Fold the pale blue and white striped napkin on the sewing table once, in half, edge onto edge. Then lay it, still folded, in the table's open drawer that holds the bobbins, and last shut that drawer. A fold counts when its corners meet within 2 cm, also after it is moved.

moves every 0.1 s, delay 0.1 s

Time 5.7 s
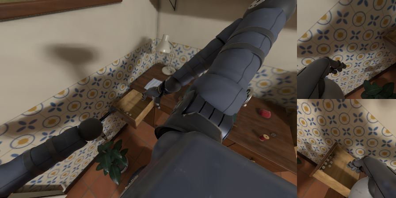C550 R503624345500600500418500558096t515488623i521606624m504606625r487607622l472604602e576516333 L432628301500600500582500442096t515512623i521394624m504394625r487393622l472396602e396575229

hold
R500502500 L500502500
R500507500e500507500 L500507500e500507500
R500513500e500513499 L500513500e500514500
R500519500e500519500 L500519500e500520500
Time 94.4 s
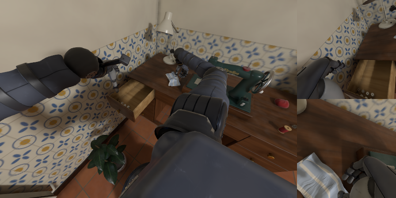C550 R563632427483598496587517547024t515527624i521566626m504567625r488567621l472569609e578574340 L462576342508597521515520403096t515512623i521394624m504394625r487393622l472396602e408537246

R494495492503483495500e513505487
R493495491502483495500
R492495491502483495500
R492495492503483495500
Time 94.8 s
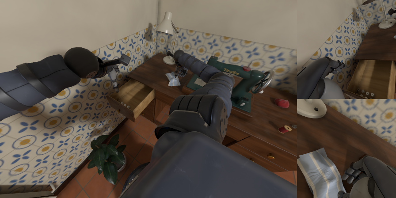C550 R560630423490599496575510566024t515527624i521566626m504567625r488567621l472569609e582576335 L462576342508597521515520403096t515512623i521394624m504394625r487393622l472396602e408537246

R493495492503484496500
R494496492503485496500
R496497494502488497500
R497498496501493498500
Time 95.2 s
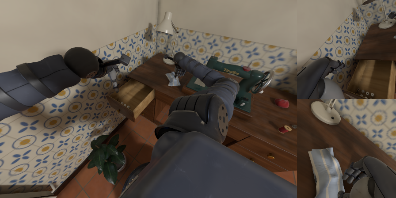C550 R557628420499600500555501584024t515527624i521566626m504567625r488567621l472569609e587580329 L462576342508597521515520403096t515512623i521394624m504394625r487393622l472396602e408537246

R498499498500497499500
hold
hold
hold
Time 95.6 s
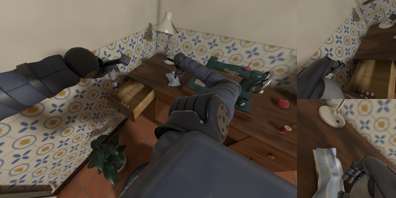C550 R557627419500600500551500586024t515527624i521566626m504567625r488567621l472569609e587580328 L462576342508597521515520403096t515512623i521394624m504394625r487393622l472396602e408537246

Rt500497500i500505500m500505500r500506501l501508500
Ri499509501m500507501r501509502l501507500
Ri499509501m500507501r501509501l501506500
Ri500509501m500507501r500508501l502504500
Ri500509500m500507500r500508500l502503500
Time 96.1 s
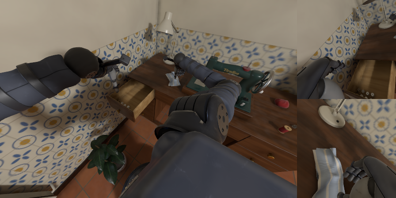C550 R557627419500600500551500586035t515524624i520575626m504574626r489576623l473576609e587580328 L462576342508597521515520403096t515512623i521394624m504394625r487393622l472396602e408537246

Ri500508500m500507500r499507500l502503500
Ri500508500m500507500r500507500l501503500
Ri501507499m500507500r499507499l500502500
Ri501506499m500507500r500506499l499502500
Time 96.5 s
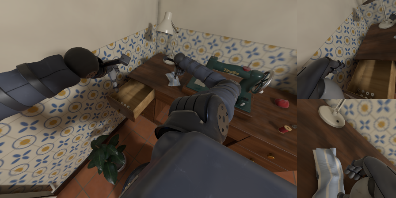C550 R557627419500600500551500586047t515524624i521587626m504584626r488587623l475581609e587580328 L462576342508597521515520403096t515512623i521394624m504394625r487393622l472396602e408537246

Ri500506499m500507500r500506499l499502500
Rm500507499r500505499
Rl500502500
R500500500500499500500i500501500l500502500
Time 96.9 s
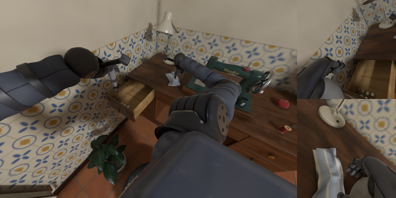C550 R557627419500600500551500586054t515524624i521593626m504592625r488594622l474583609e587580328 L462576342508597521515520403096t515512623i521394624m504394625r487393622l472396602e408537246

R500500500500497500500l500502500
R499501501500494500500l500502500
R498503502500490500500l500502500
R498504502500486500500l500502500e504499495
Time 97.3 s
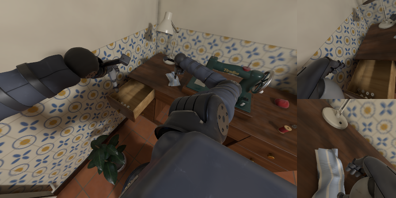C550 R557628420500600500545500589054t515524624i521593626m504593625r488594621l474586609e587580328 L462576342508597521515520403096t515512623i521394624m504394625r487393622l472396602e408537246

R498504502500484500500l499503499e505499494
R499504502500483500500l499504499e504501494
R498504503500482500500e504500495
R498504503500482500500l500501500
